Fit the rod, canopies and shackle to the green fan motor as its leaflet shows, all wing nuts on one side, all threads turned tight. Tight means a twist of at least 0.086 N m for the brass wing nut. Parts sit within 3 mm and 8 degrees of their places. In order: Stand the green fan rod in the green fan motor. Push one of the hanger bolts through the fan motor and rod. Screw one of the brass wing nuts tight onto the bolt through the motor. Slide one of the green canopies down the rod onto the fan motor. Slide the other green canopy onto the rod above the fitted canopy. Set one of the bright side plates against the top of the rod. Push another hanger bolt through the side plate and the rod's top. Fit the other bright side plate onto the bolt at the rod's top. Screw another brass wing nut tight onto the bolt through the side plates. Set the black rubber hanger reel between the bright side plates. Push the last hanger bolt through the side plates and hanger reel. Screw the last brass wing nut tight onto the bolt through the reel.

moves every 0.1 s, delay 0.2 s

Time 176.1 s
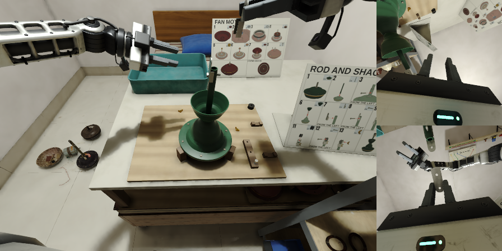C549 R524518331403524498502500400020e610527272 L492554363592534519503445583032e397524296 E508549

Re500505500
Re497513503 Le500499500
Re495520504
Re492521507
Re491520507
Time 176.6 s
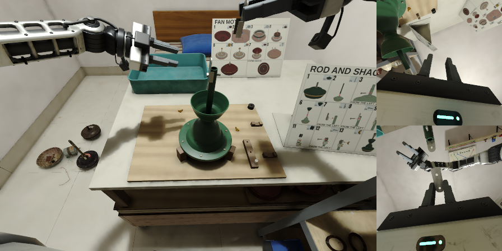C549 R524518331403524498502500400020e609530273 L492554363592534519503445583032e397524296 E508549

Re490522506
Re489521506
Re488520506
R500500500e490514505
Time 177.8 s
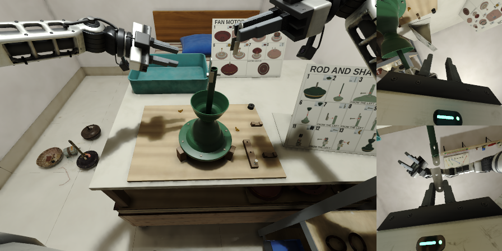C549 R524530333405528488514503401020e599547279 L492554363592534519503445583032e397523296 E508549

R495519492497512504500
R490507492497512503500
R486502495498507502500
R489501498
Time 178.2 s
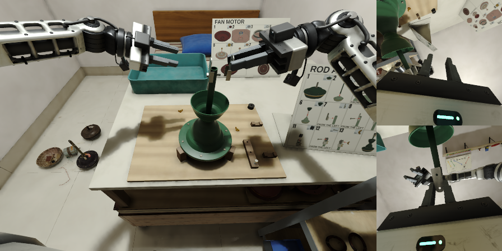C549 R523543332403525495506501400020e600555274 L492553363592534519503445583032e397524296 E508549

hold
L500500500
R500499500
L500500499502500500489
L502499495508502500500
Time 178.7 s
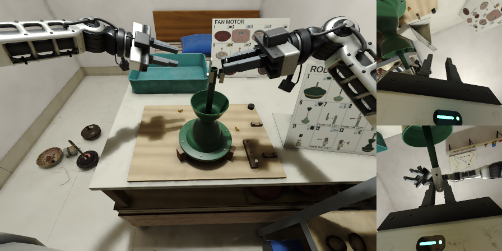C549 R519543331403524498502500400020e602557272 L492554363592534519503445583032e397524296 E508549

R500500500 L504498490514504499500
L505498488518505499500
L505498487519505499500
L506498487518505498500
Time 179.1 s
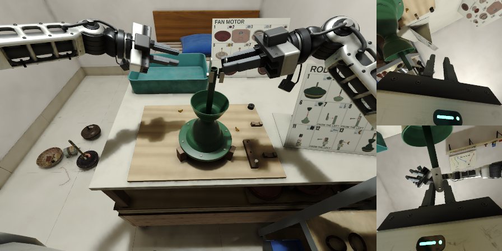C549 R519543331403524498502500400020e602557272 L493553361593531520505436577021e396525295 E508549

L505498487518505498500
L505498487518505499500
L505498487518505499500
L505498487518505498500
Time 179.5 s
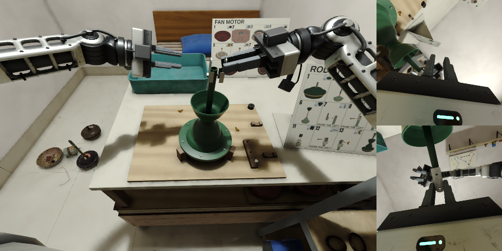C549 R519543331403524498502500400020e602557272 L495552354595523521509415552021e392532292 E508549

L505498487518505498500
L506498487518505499500
L506498487518505499500
L505498486518505499500
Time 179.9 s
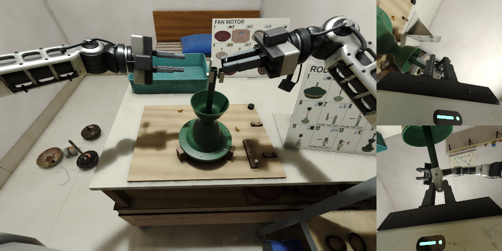C549 R519543331403524498502500400020e602557272 L497551349597516519510405531021e391536290 E508549

L505499486518505498500
L505498486518505498500
L505498486518505499500
L505498486519505499500
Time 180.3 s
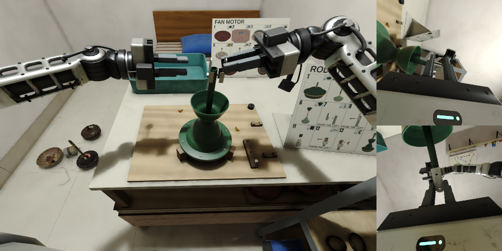C549 R519543331403524498502500400020e602557272 L500551343599508515509400500021e391543288 E508549

L505499486518505498500
L505499486518505498500
L506498486518505499500
L506498486518505499500e502505500
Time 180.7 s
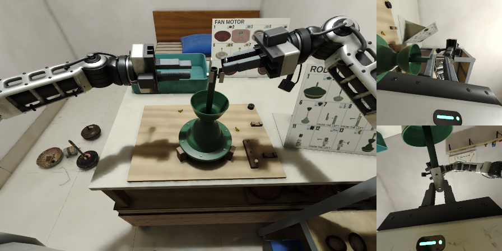C549 R519543331403524498502500400020e602557272 L502550338599504510506403475021e391547287 E508549

L505499487517505499500
L503500492511503499500
hold
hold
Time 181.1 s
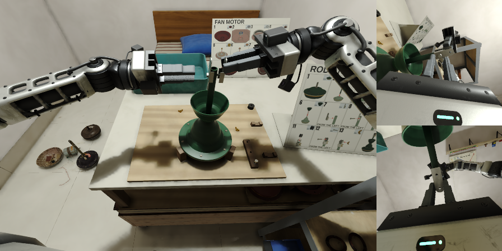C549 R519543331403524498502500400020e602557272 L504549332600500503502413451021e391550286 E508549

hold
L509500500501501500500
L519500500503501499500
L520500501504500499500
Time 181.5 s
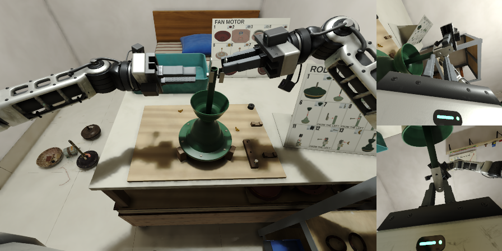C549 R519543331403524498502500400020e602557272 L505549331600500502501415447021e393551287 E508549

L515501501503500500500
L507500500
L502500500
hold
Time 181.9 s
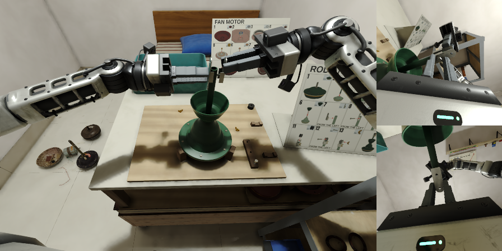C549 R519543331403524498502500400020e602557272 L512549331600499501500418443021e397553290 E508549

hold
L500500500500500500479
hold
hold
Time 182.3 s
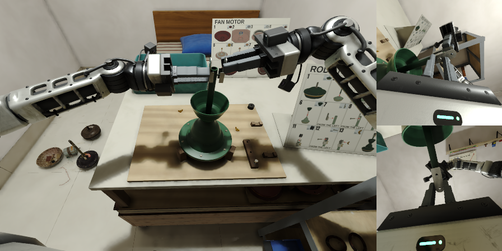C549 R519543331403524498502500400020e602557272 L512549331600499501500418443019e397553291 E508549

hold
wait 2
L500499500500499501500
hold
L500500500500499501500
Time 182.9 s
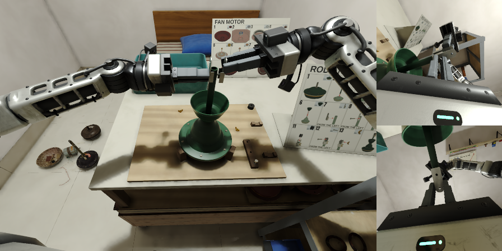C549 R519543331403524498502500400020e602557272 L512549331600499501500418443009e397553291 E508549

hold
hold
R500500501500501500500
R499500501499502499500
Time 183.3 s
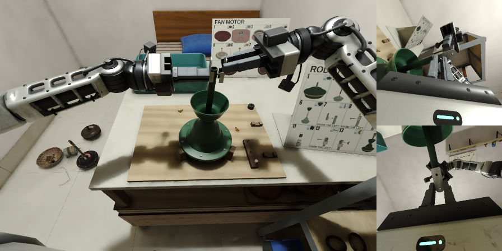C549 R519543331403524498502500400020e602557272 L512549331600500502502418443009e396552291 E508549

hold
R500499500500501500500
hold
hold
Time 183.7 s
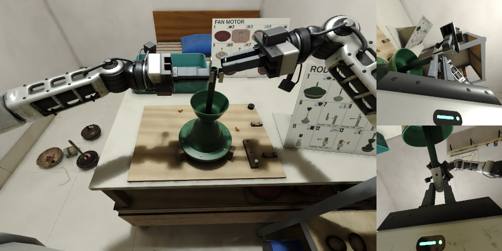C549 R519543331403525499500499400020e602557272 L512549331600500502502418443009e396552291 E508549

R498500500
R496500500
hold
hold
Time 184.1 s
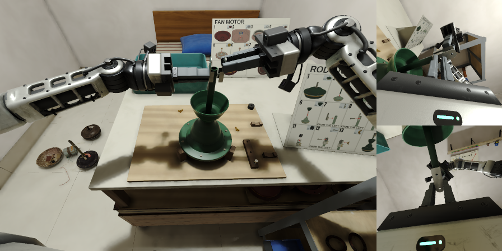C549 R518543331403525500500499400020e602557272 L512549331600500502502418443009e396552291 E508549

hold
R496500500
R493500500
R493500499
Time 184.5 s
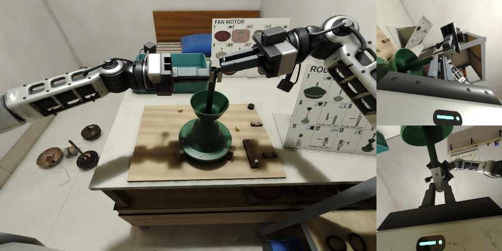C549 R518543331403525500500499400020e602557272 L512549331600500502502418443009e396552291 E508549

hold
hold
hold
hold
Re494508501
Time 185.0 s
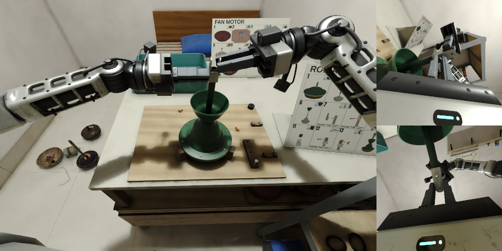C549 R516543331403525500500500400020e601557273 L512549331600500502502418443009e396552291 E508549

Re486517502
Re480522503
Re477522503
Re475521503
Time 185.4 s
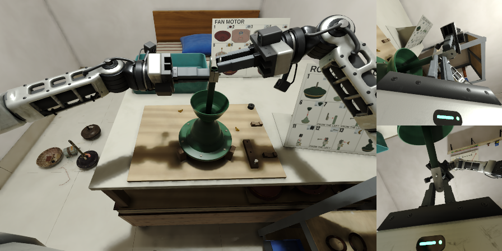C549 R516543331403525500500500400020e598560273 L512549331600500502502418443009e396552291 E508549

Re473519504
Re471518504
Re469516504
Re476510503
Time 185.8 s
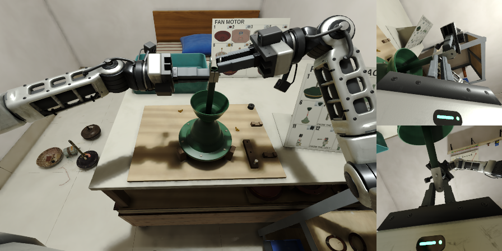C549 R516543331403525500500499400020e588570275 L512549331600500502502418443009e396552291 E508549

hold
hold
hold
R500500500500500500511 L500499500500500500511
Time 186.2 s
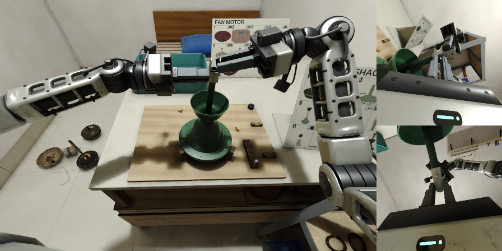C549 R516543331403525500500499400020e579574276 L512549331600500502502418443009e397552291 E508549

hold
L500500500
hold
L494500500
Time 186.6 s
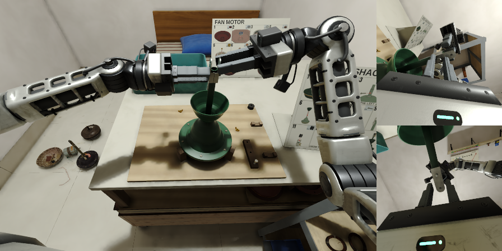C549 R516543331403525500500499400031e579574276 L512549331600500502502418443020e396551291 E508549

L479500499
R505499500 L471500499
R517497500501499499500 L481500499
R525499501503497498500
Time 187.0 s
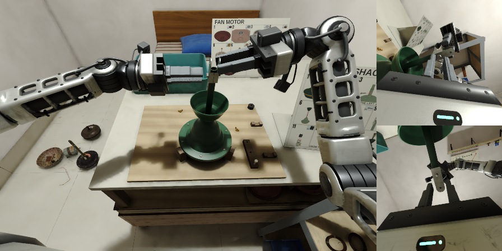C549 R516543331403525500500499400031e579574276 L506549331600501503502418444020e394551288 E508549

R523507502506492497500 L501500500
R515515503509488495500
R508519503510486494500e504486509
R506520502511486494500e507484508
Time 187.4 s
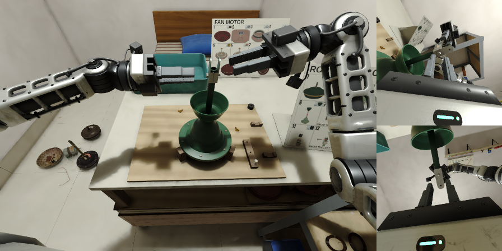C549 R525545332404528494508506400031e582571276 L503549331600500502502418443020e391551286 E508549

R507520502511487494500e508484507
R507520503510487494500e506483508
R506520504510487493500e504482509
R506520504511486493500e503481508
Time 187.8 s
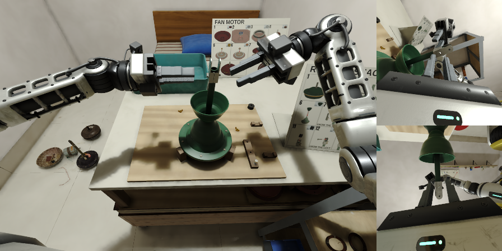C549 R528553333410539480529519406031e585565279 L503549331600500502502418443020e391551286 E508549

R507520503511486494500e502482508
R507520503511487494500e502483507
R507521504511487494500e499484508
R507520505511487494500e497484508
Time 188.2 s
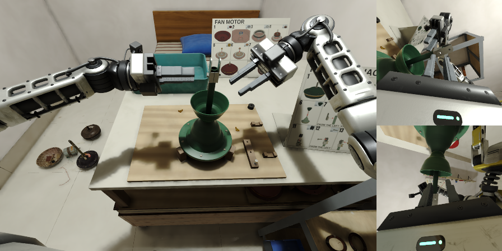C549 R531563335421552469552531420031e586555284 L503549331600500502502418443020e391551286 E508549

R507520505510487494500e496485507
R507520504511487493500e496487507
R507521504511486493500e496486506
R507520505511486494500e495488505
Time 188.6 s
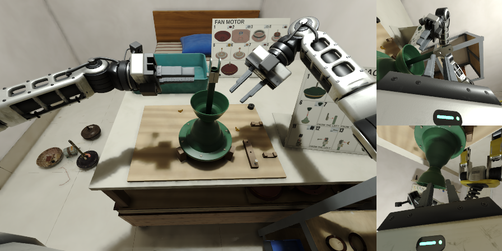C549 R534570336431563463567536435031e585550286 L503549331600500502502418443020e391551286 E508549

R508520506510487494500
R508520506510487494500
R508520505511487494500
R507520506511487494500
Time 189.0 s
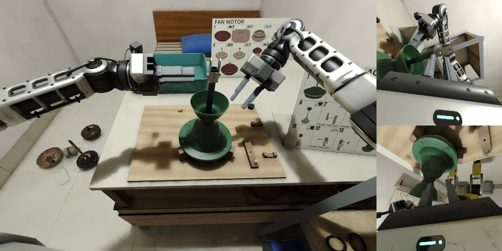C549 R537579338445574462582537456031e583546289 L503549331600500502502418443020e391551286 E508549

R507520506511486494500
R507520506511486494500
R508520506511487494500
R508520506510487494500
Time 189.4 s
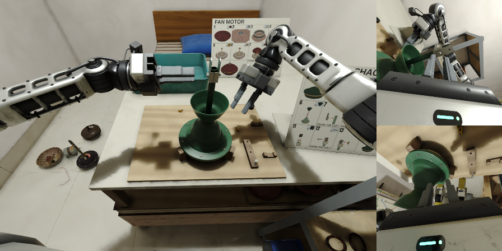C549 R541588341460585465592535480031e580545290 L503549331600500502502418443020e391551286 E508549

R508520507510487494500
R507519507511487494500
R507519507511487494500
R508519507511486494500
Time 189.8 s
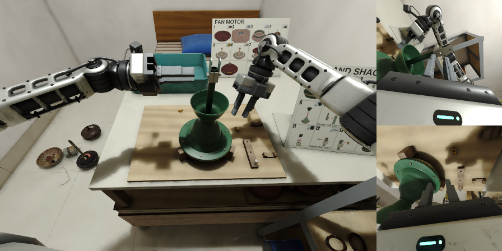C549 R544597344476593473596527506031e580546290 L503549331600500502502418443020e391551286 E508549

R507519507510486494500
R507519508510487494500
R507519508511487494500
R507518508511487494500
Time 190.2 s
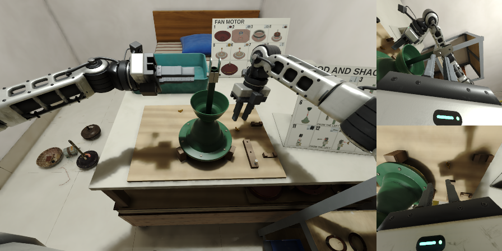C549 R547605347488598483595517527031e581548289 L503549331600500502502418443020e391551286 E508549

R507518507511487494500
R506516506509489495500
R503509504505494497500
hold
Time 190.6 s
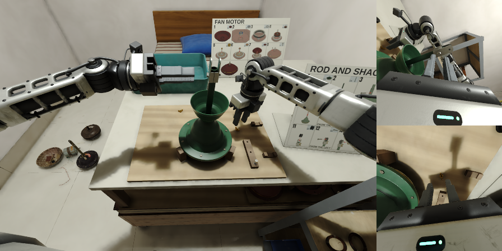C549 R550613350499600497589502546031e583550287 L503549331600500502502418443020e391551286 E508549

hold
hold
R500513500
R500525500
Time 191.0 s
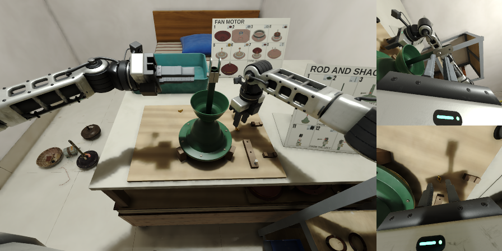C549 R551614350500600500587500549031e584551287 L503549331600500502502418443020e391551286 E508549

R501527499
R501518500500501500500
R500510499
R500503500
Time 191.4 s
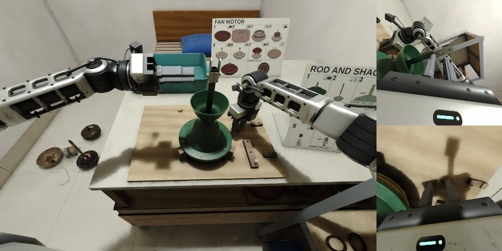C549 R551623350500600500587500549031e582554287 L503549331600500502502418444020e391551286 E508549

hold
hold
R500500500500500500469
hold
hold
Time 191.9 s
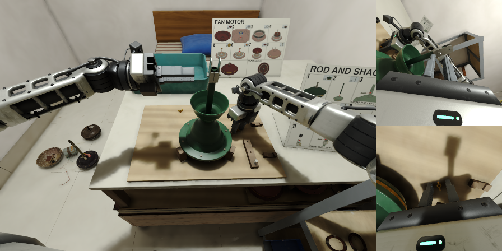C549 R551624350500600500588500548031e581555286 L503549331600500502502418443020e391551286 E508549

hold
R499492500500500501500 L501500500501500500500
R499478500501500502500 L502500500502500500500
R497466500501499506500 L502500500502500499500
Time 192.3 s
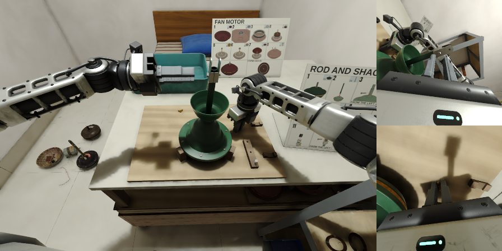C549 R551624350500600500588500548010e581555286 L503549331600500502502418443020e391551286 E508549

R493463499502498512500
R490463499502497517500
R489464499503497519500
R489465499503497519500
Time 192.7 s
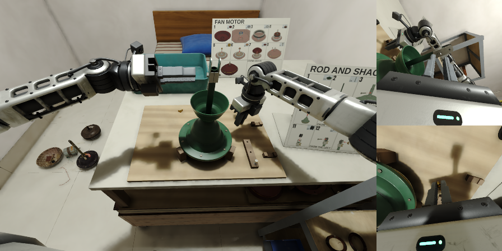C549 R549612350491600502586507550010e587552285 L504549331600499502501419442020e392551286 E508549

R489466499503497519500
R489465499503497519500
R489464498503497519500
R490464498502497519500
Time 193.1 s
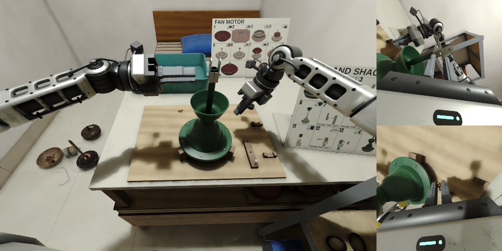C549 R544597350463593505579528554010e594550281 L504549331600499502501419442020e392552286 E508549

R490465498502496519500
R490466498503496518500
R490466497503497518500
R490466496503497519500
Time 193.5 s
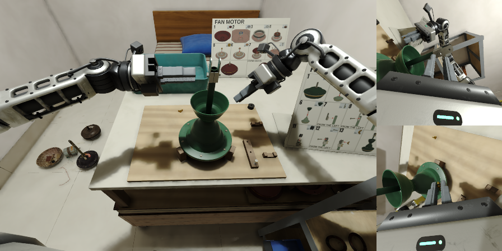C549 R539579349436577506564548560010e598551278 L504549331600499502501419442020e392552286 E508549

R490467496503497519500
R491468495503497519500
R491470493503497519500
R490473491503496518500
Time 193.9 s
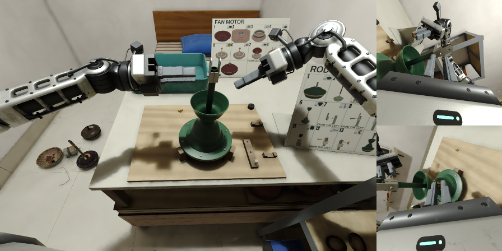C549 R535567347419559506548559565010e599552277 L504549331600499502501419442020e392551286 E508549

R490475489504496518500
R490479485504496519500
R491486481504496519500
R489491477504495518500
